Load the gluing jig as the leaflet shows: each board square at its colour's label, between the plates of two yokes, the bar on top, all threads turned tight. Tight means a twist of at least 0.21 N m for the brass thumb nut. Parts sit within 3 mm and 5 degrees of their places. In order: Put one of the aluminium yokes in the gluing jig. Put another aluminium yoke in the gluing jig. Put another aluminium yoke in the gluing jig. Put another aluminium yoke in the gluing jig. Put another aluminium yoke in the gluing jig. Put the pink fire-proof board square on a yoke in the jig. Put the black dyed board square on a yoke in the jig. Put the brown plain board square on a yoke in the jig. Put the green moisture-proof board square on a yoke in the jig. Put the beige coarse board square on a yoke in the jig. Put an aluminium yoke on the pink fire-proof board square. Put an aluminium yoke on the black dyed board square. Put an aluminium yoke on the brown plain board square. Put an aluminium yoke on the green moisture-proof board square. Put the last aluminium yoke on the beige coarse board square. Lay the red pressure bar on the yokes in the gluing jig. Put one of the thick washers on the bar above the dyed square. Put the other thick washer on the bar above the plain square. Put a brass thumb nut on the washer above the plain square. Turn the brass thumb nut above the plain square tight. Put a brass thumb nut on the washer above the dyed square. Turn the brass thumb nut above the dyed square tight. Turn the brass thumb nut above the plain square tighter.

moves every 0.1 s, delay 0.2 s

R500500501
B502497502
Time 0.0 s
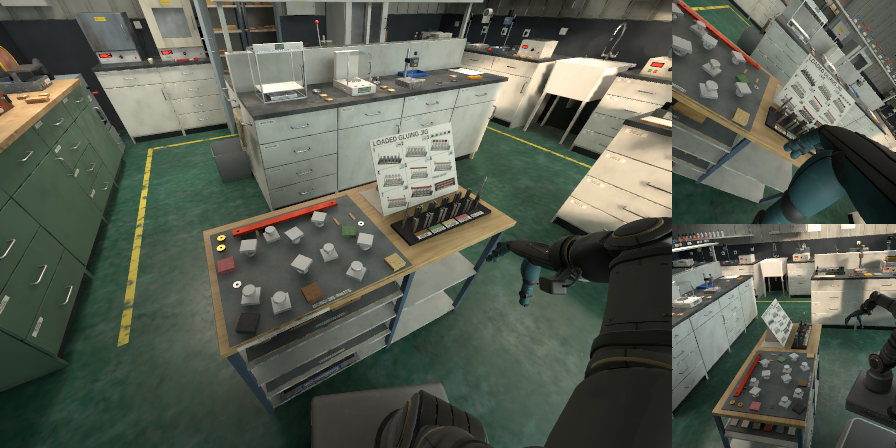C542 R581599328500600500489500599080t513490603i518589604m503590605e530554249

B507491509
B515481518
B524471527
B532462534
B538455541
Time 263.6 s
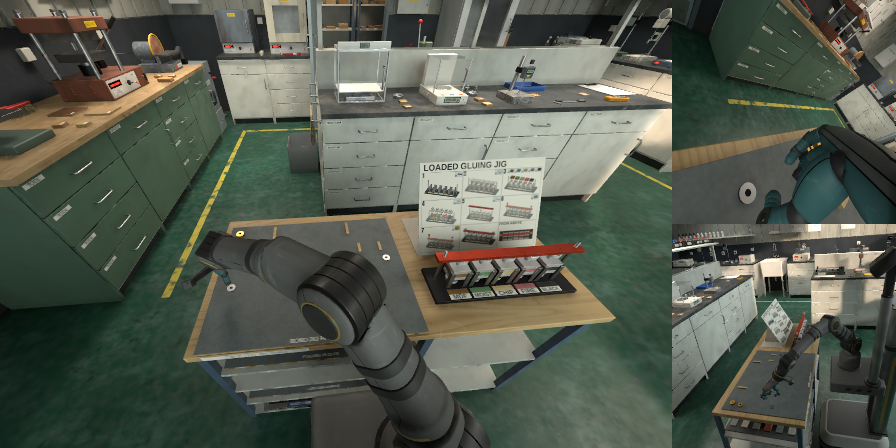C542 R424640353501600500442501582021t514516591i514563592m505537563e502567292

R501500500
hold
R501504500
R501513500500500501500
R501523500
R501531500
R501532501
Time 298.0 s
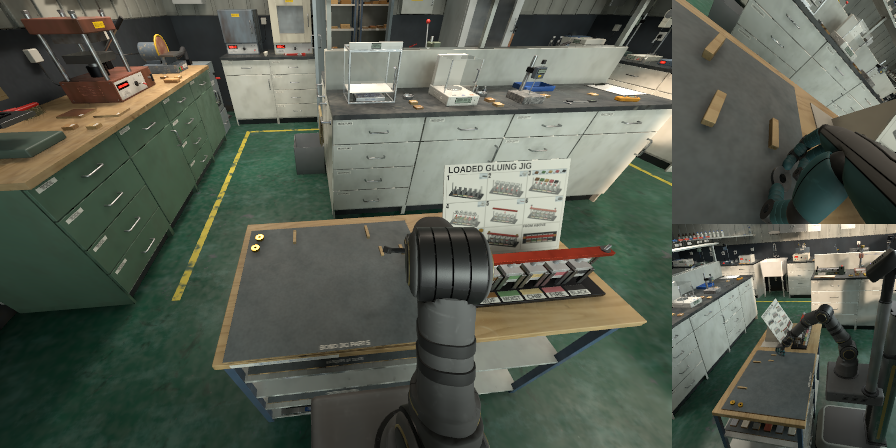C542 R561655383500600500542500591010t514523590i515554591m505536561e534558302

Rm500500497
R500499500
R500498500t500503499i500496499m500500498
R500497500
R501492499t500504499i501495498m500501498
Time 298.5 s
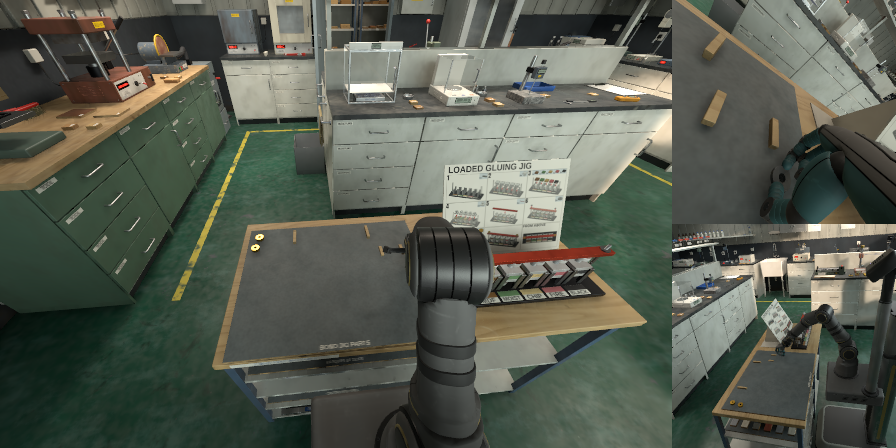C542 R561655383500600500542500591009t515523590i515554591m505536557e534557301

R503483498
R508472495500498500500
R516461489500493500500t500505498m500500498
R524454483500488500500
R530450478500483500500
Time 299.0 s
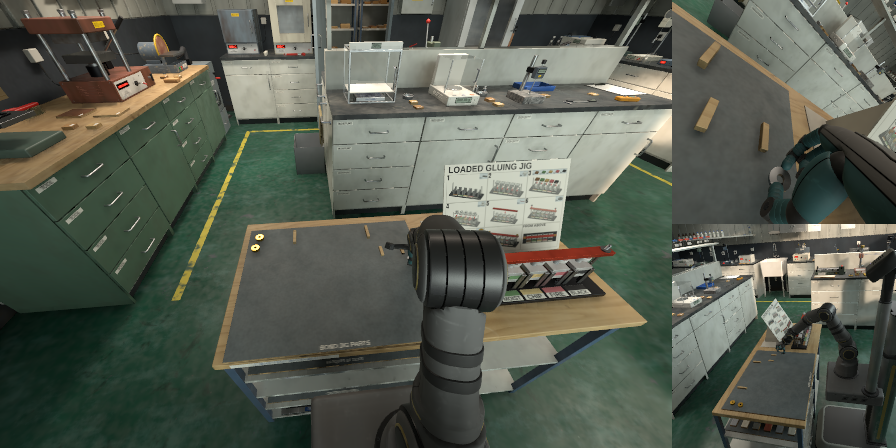C541 R561647380500600500539500592009t515523591i515554591m505537555e537554294

R533450476500480500500
R534452475500478500500
R535454475500477500500
R536456474500477501500
R539460472500479501500
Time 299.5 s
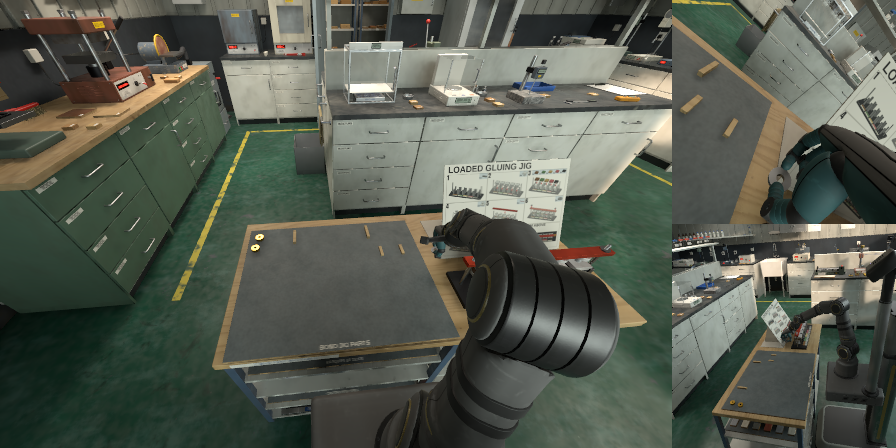C542 R576628372501600500514500599009t515523591i515554591m505537553e545549281

R541467471500482501500
R537481474500487500500
R526500482
R514511490500497500500
hold
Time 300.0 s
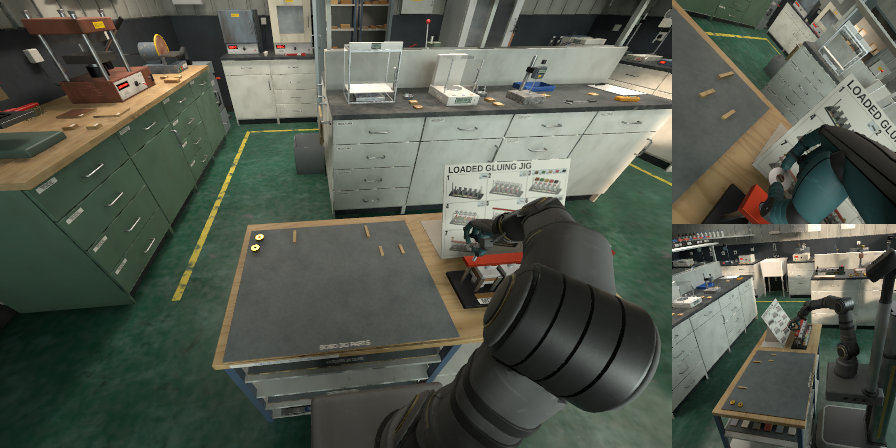C542 R591616361500600500491500600009t515523591i515554591m505537553e547549278

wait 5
R500500501
hold
R499500501
hold
hold
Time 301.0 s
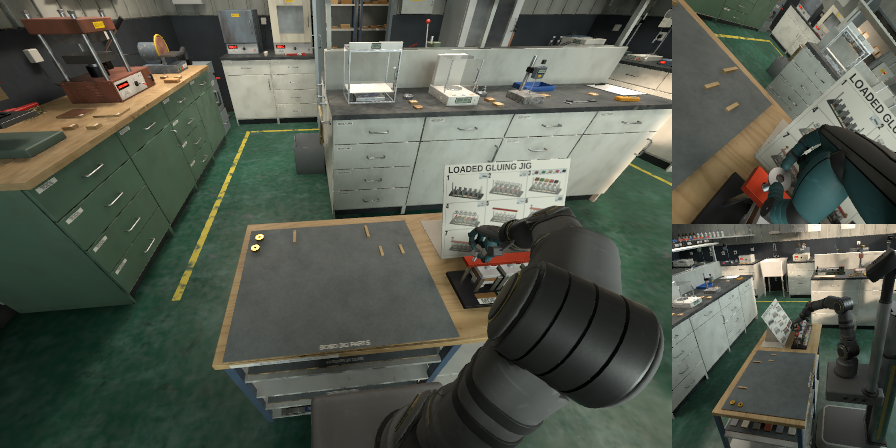C542 R592619360500600500490500600009t515523591i515554591m505537553e548549278

R500500501
hold
R501500501500500501500
R501500501499500506500
R502501500498500511500
R503501500497500516500
R504502500497500519500
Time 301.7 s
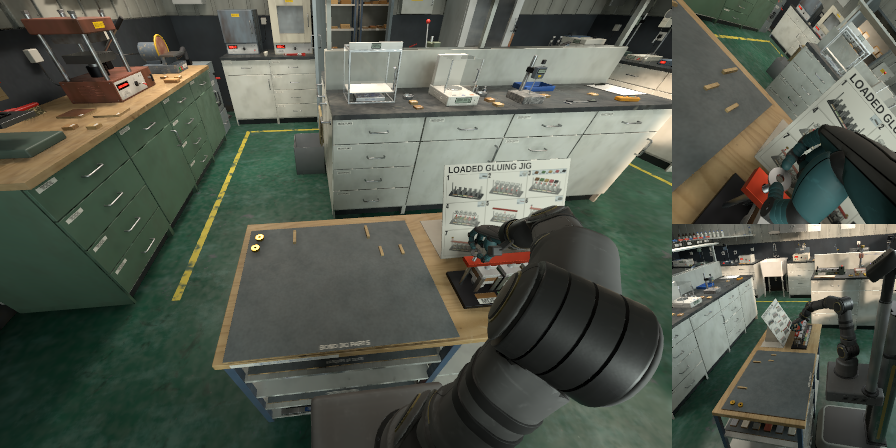C542 R592619360497600500490500600009t515523591i515554591m505537553e550550279

R504502501497500520500
R503502501497500520500
R503502501497500519500
R502501501497500517500
R502501501498501512500
